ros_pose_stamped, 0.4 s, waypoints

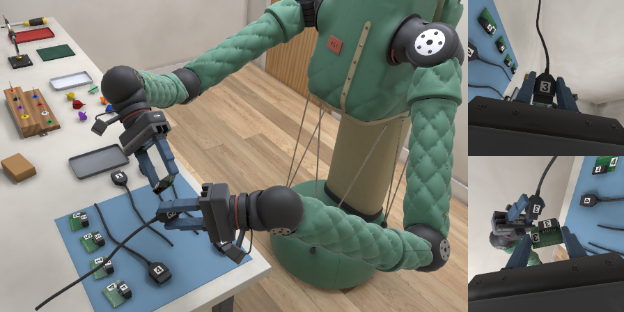R 918 182 212, 4 80 -59, 36 -57 -74, 54. L 958 269 193, 73 -66 -19, 15 -11 98, 35. Camera 1215 772 769, -50 -61 -61, -79 61 4
right_pose: {position: {x: 0.9184, y: 0.1824, z: 0.2121}, orientation: {x: -0.879, y: -0.153, z: -0.101, w: 0.440}}
right_gripper: {position: 0.0539}
left_pose: {position: {x: 0.9584, y: 0.2688, z: 0.1928}, orientation: {x: 0.703, y: 0.319, z: 0.252, w: 0.584}}
left_gripper: {position: 0.0353}

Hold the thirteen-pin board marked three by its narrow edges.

right_pose: {position: {x: 0.9160, y: 0.1689, z: 0.2651}, orientation: {x: -0.881, y: 0.070, z: -0.015, w: 0.467}}
right_gripper: {position: 0.0439}
left_pose: {position: {x: 0.9623, y: 0.2486, z: 0.2123}, orientation: {x: 0.597, y: 0.521, z: 0.215, w: 0.571}}
left_gripper: {position: 0.0258}
